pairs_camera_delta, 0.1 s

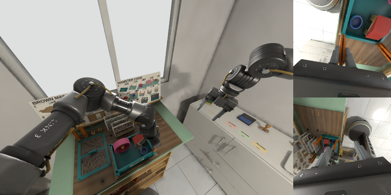R 301 78 502, -31 75 58, 71 59 -38, 70. L 48 286 618, 19 70 69, -46 -56 69, 18. Base. Camera 1623, 0 -78 -63

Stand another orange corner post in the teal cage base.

R: position x=+1 y=+0 z=+0 | L: position x=+1 y=+3 z=+2 rotation rx=+0.1 ry=+0.1 rz=+0.0 grip=-18 | base forward=+0 left=+0 turn_left=+0.0
